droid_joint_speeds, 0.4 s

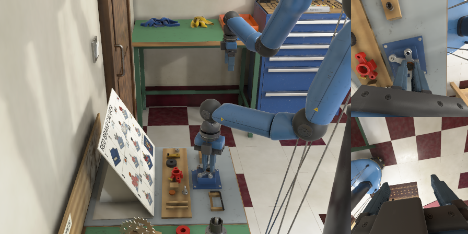R joints 72 27 75 0 -102 -72, 242 -703 175, 0 0 -100, 0 -100 0, 94. L joints -35 7 82 0 -89 102, 409 -15 56, 0 -1 -100, -92 39 0, 15. Torso joints 836. Base. Camera 556 1164 881, -2 -88 -47, -100 3 -1

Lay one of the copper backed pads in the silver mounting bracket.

[0.00, 0.00, 0.00, 0.00, 0.00, 0.00, 0.00, 0.00, 0.00, 0.00, 0.00, 0.00, 0.00, 0.68, 0.000, 0.000, 0.000, 0.000]
